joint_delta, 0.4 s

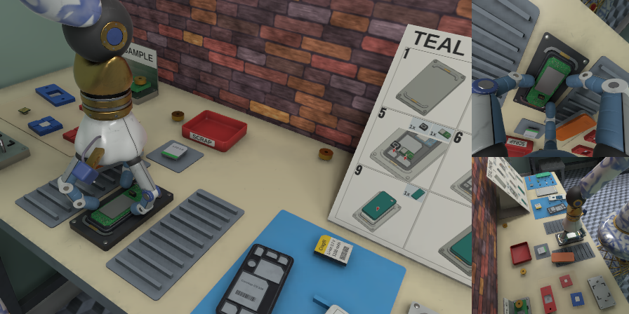R joints -32 16 -35 126 14 42 -103, 410 3 18, -1 0 -100, 0 100 0, 54, tips 0 -35 136, 30 18 136, -30 18 136. Torso joints 415. Base. Camera 127 -359 407, 71 42 -57, 55 -83 7

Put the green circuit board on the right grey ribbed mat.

R501502502502502496498501t500500500i500500500m500500500 B500500500
